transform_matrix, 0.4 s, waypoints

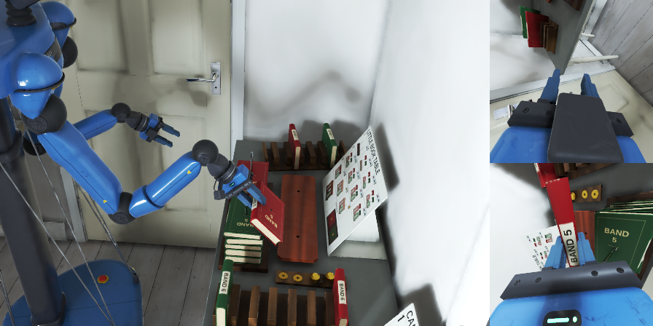R 639 -334 257, 65 -20 -73, -70 21 -68, 26. L 431 228 158, 81 0 -58, -58 0 -81, 43. Base. Camera 355 -1482 1209, 17 81 -57, 98 -20 2
right matrix: -0.290 -0.701 0.652 0.639 -0.957 0.212 -0.198 -0.334 0.001 -0.681 -0.732 0.257; gripper: 0.026
left matrix: -0.001 -0.581 0.814 0.431 -1.000 -0.001 -0.002 0.228 0.002 -0.814 -0.581 0.158; gripper: 0.043
base: 0.000 0.000 0.000

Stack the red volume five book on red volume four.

right matrix: -0.275 -0.418 0.866 0.648 -0.961 0.118 -0.249 -0.184 0.002 -0.901 -0.435 0.260; gripper: 0.000
left matrix: -0.001 -0.580 0.814 0.430 -1.000 -0.001 -0.002 0.228 0.002 -0.814 -0.580 0.158
